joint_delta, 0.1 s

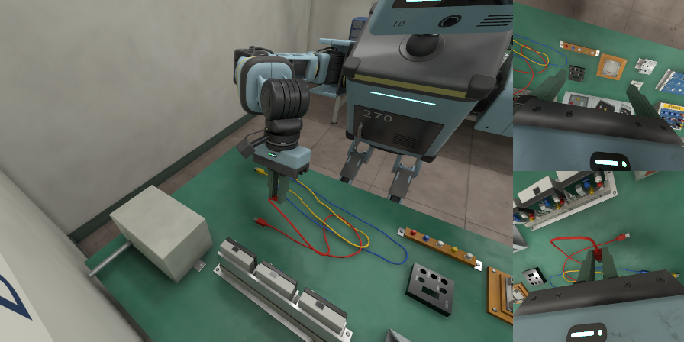R joints 136 28 -91 81 -87 85 60, 628 -135 148, 21 8 -97, -10 -99 -10, 14. L joints 11 136 43 104 133 -90 40, 443 289 286, 0 0 -100, 0 100 0, 110. Torso joints 313. Base. Camera 936 49 536, -60 -46 -66, -58 81 -4

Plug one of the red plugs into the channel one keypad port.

R524512472533392412513486 L500500500499500499500500 B500500500
